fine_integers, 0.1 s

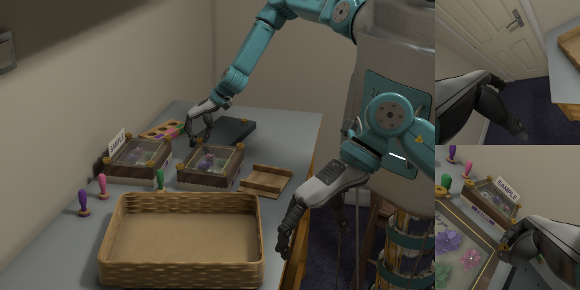R 317 -600 863, 0 0 -100, 77 -64 0, 17, tips 16 31 124, 24 62 126, 6 64 124. L 478 233 1056, 0 0 -100, -100 0 0, 96, tips 15 12 123, 21 -106 124, 4 -106 125. Base. Camera 917 809 1547, -39 -82 -42, -90 43 -1
31685,-59989,86298,-28439,-13261,-27,1667,1584,3140,12385,2371,6222,12558,588,6391,12419,47824,23331,105598,22210,-22208,3,9600,1521,1199,12310,2118,-10566,12424,411,-10620,12530,0,0,0

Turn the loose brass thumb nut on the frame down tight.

31626,-60070,86397,-28666,-12762,-28,167,1674,5187,11705,2177,4942,12171,635,5558,12170,47821,23306,105611,22210,-22210,4,9600,1521,1198,12310,2118,-10566,12424,411,-10620,12530,-23,-6,-5
